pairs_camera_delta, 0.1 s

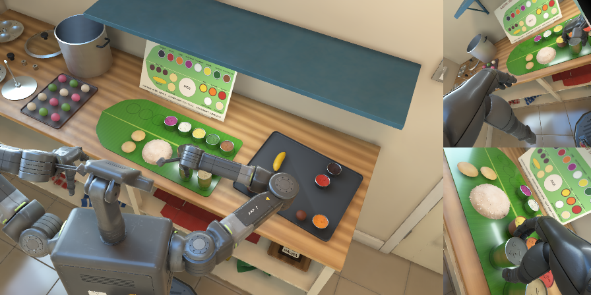R -137 68 1489, -3 60 80, -20 -79 58, 65, tips 15 6 124, 24 86 125, 6 86 126, -10 40 64, -22 39 59. L -420 80 1155, -3 60 80, -11 79 -60, 96, tips 15 12 123, 21 -106 124, 4 -106 125, -13 -107 122, -28 -104 102. Base. Camera 1307, 3 -60 -80

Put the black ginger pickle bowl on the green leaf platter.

R: position x=+0 y=-5 z=-6 grip=-1 thumb thumb_x=+0 thumb_y=+1 thumb_z=+0 index index_x=+0 index_y=+0 index_z=+0 middle middle_x=+0 middle_y=+0 middle_z=+0 ring ring_x=+0 ring_y=+0 ring_z=+1 little little_x=+0 little_y=+0 little_z=+0 | L: position x=+0 y=+0 z=+0
